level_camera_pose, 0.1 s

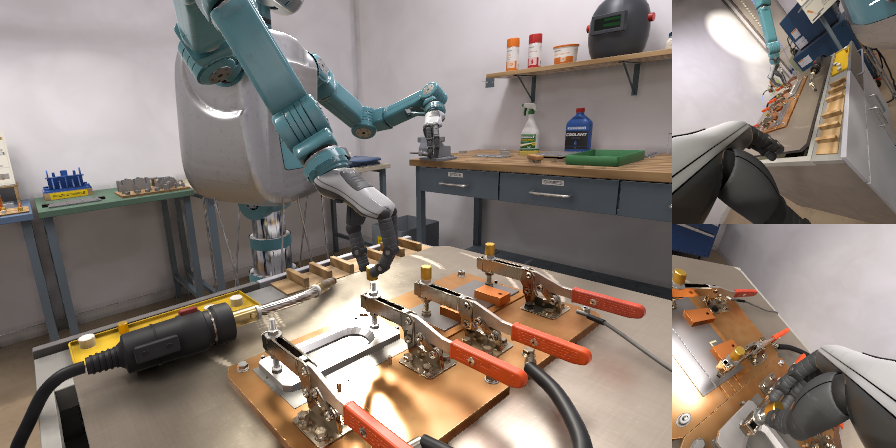R 37 199 553, -1 100 -1, 74 0 -67, 8, tips 15 36 125, 24 58 125, 7 60 125. L 286 115 1279, -3 98 -17, 16 18 97, 96, tips 15 12 123, 21 -106 124, 4 -106 125. Base. Camera 1119, -1 24 97, 100 6 0
R509550388499600499574500433008t500500500i500500500m500500500 L572529570497598483516518597096t500500500i500500500m500500500 B500500500

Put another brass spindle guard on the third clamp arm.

R509550388499600499574500433000t501509497i499496498m500496498
